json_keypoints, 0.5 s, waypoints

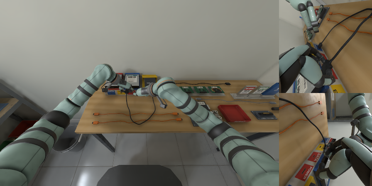R 520 -13 937, 63 0 -78, -1 100 0, 14, tips 14 20 90, 14 58 91, 5 36 62. L 568 80 899, 20 1 -98, 0 100 1, 11, tips 15 -22 91, 15 -54 92, 5 -38 53. Base. Head 0 40. Camera 154 0 1349, 67 0 -74, 0 -100 0
{"right": {"points": [444.5, -13.0, 1030.6, 520.4, -29.7, 937.5, 520.1, 4.4, 937.4], "thumb": [14.2, 20.4, 90.4], "index": [14.4, 58.0, 91.4], "middle": [5.1, 36.3, 61.9]}, "left": {"points": [543.4, 79.1, 1016.1, 567.6, 95.5, 898.7, 567.8, 64.4, 898.5], "thumb": [14.8, -22.2, 90.9], "index": [14.5, -54.2, 91.9], "middle": [5.3, -37.6, 53.0]}, "base": [0.0, 0.0, 0.000], "head": [-0.001, 0.691]}

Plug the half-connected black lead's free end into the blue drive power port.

{"right": {"points": [442.2, 66.6, 1003.9, 530.5, 53.7, 922.5, 530.1, 80.9, 922.4], "thumb": [14.4, 25.4, 90.4], "index": [14.4, 53.0, 91.4], "middle": [5.1, 36.1, 61.3]}, "left": {"points": [550.6, 79.3, 1011.0, 579.7, 90.0, 894.7, 579.6, 70.0, 894.5], "thumb": [15.4, -32.8, 86.3], "index": [16.7, -42.2, 86.2], "middle": [5.4, -37.7, 53.0]}, "base": [0.0, 0.9, 0.001]}
